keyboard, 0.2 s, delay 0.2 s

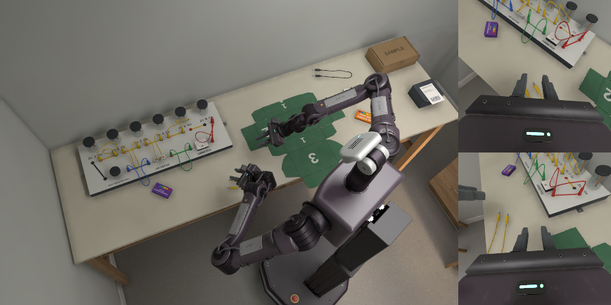R 135 1609 878, -76 64 -8, -11 0 99, 27. L 23 1607 710, -61 66 44, 53 -8 84, 31. Base. Camera 2612, 0 89 45, 100 0 0

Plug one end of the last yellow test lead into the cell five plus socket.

R> w1 L> w1 B -19 -34 3.0
